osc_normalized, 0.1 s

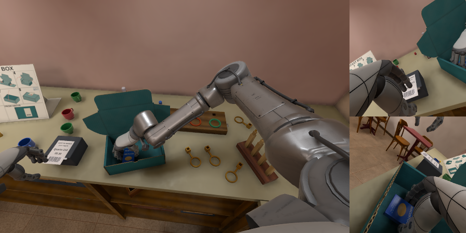R 560 29 19, 0 0 -100, 29 96 0, 48, tips 13 17 134, 25 82 136, 7 82 136, -12 82 131. L 530 304 169, 15 -13 -98, -95 25 -18, 36, tips 14 -25 134, 25 -76 135, 6 -77 135, -12 -77 131. Base. Head -22 46. Camera 130 -28 675, 64 -26 -72, -37 -93 0

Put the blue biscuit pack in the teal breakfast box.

[0.000, 0.000, 0.000, 0.000, 0.000, 0.000, 0.35, 0.003, -0.031, 0.009, 0.002, 0.016, 0.003, 0.001, 0.013, 0.006, 0.000, 0.008, 0.004, 0.000, 0.000, 0.000, 0.000, 0.000, 0.000, 0.31, 0.000, 0.000, 0.000, 0.000, 0.000, 0.000, 0.000, 0.000, 0.000, 0.000, 0.000, 0.000, 0.000, 0.000, 0.000, 0.000, 0.000]
